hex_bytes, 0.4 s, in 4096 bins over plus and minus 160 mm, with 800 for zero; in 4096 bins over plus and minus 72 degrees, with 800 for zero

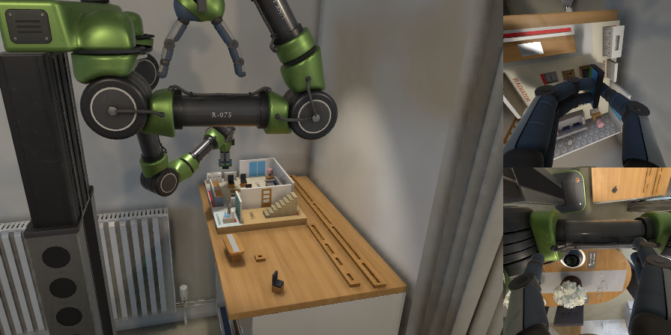R -94 96 742, 0 100 0, 97 0 22, 126, tips 0 -75 146, 12 74 147, -12 74 147. L -113 618 1592, -1 95 30, -3 -30 95, 2, tips 0 21 147, 12 3 136, -12 3 137. Base. Camera 1636, 0 37 93, 100 -1 0

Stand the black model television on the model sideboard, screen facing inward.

8098007FF8008008000008008008008008008008008008009E6A58ACD7FB84872EFFF800800800800800800800800800800800800
